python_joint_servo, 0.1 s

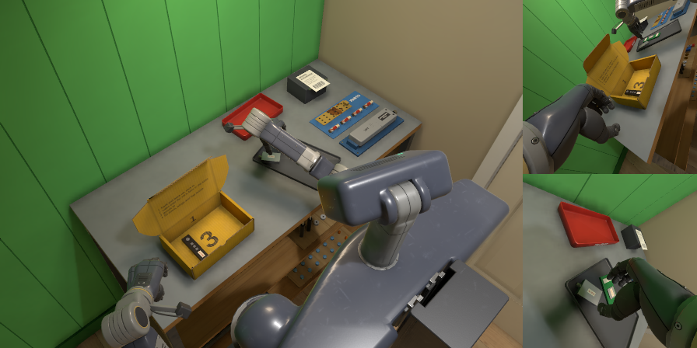R joints 16 57 -36 62 -8 -101 53, 624 -303 82, -16 -14 -98, 63 -77 0, 51, tips 15 14 124, 21 80 125, 4 80 126, -13 80 122, -28 82 109. L joints 78 38 -44 119 77 -97 -28, 400 269 175, 20 -17 -97, -73 63 -26, 30, tips 15 -24 124, 21 -70 126, 4 -69 125, -13 -71 122, -28 -72 109. Torso joints 550. Base. Camera -107 391 1147, 48 -42 -77, -67 -74 -1
right.servo_j([0.281, 0.989, -0.629, 1.075, -0.141, -1.760, 0.925])
right.gripper.move(0.051)
right.move_thumb(0.015, 0.014, 0.124)
right.move_index(0.021, 0.080, 0.125)
right.move_middle(0.004, 0.080, 0.126)
right.move_ring(-0.013, 0.080, 0.122)
right.move_little(-0.028, 0.082, 0.109)
left.servo_j([1.358, 0.662, -0.767, 2.083, 1.345, -1.697, -0.482])
left.gripper.move(0.030)
left.move_thumb(0.015, -0.024, 0.124)
left.move_index(0.021, -0.070, 0.126)
left.move_middle(0.004, -0.069, 0.125)
left.move_ring(-0.013, -0.071, 0.122)
left.move_little(-0.028, -0.072, 0.109)
torso.move(0.550)
base.move(0.000, 0.000, 0.000)

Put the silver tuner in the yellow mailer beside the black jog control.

right.servo_j([0.282, 0.976, -0.632, 1.068, -0.145, -1.740, 0.929])
right.move_index(0.021, 0.079, 0.125)
right.move_middle(0.004, 0.079, 0.126)
left.move_thumb(0.016, -0.024, 0.124)
left.move_index(0.021, -0.070, 0.125)
left.move_middle(0.004, -0.070, 0.125)
